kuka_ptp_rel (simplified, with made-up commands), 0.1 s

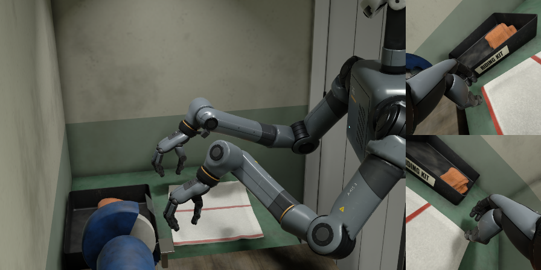R joints 24 21 -12 95 22 -74 9, 657 -223 930, 3 1 -100, 98 21 4, 36, tips 17 21 123, 26 73 124, 6 72 124, -15 72 121. L joints 28 21 -41 102 1 -89 61, 592 77 925, 2 1 -100, -98 -20 -2, 35, tips 17 -21 123, 26 -72 125, 6 -73 125, -15 -73 121. Torso joints 698. Base. Camera 480 1431 1732, 4 -92 -38, -100 -3 -2

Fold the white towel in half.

R: PTP_REL {A1 -0.39, A2 0.02, A3 0.01, A4 0.13, A5 -0.04, A6 0.26, A7 -0.09}
R: GRIP(35.2)
L: PTP_REL {A1 -0.10, A2 -0.14, A3 -0.24, A4 -0.32, A5 -0.23, A6 0.32, A7 0.20}
L: GRIP(35.5)
